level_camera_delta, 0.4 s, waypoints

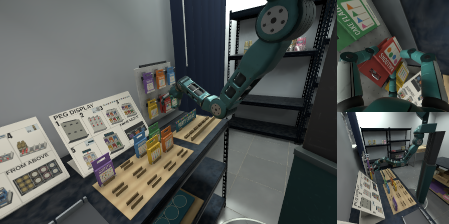R -29 334 981, -49 79 38, -22 31 -93, 63, tips 0 -46 152, 24 14 149, -40 23 152. Base. Camera 462, -4 37 93, 99 11 0

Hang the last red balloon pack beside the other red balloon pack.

R492502506500500500485t500513498i500500500m516491497 B500500500
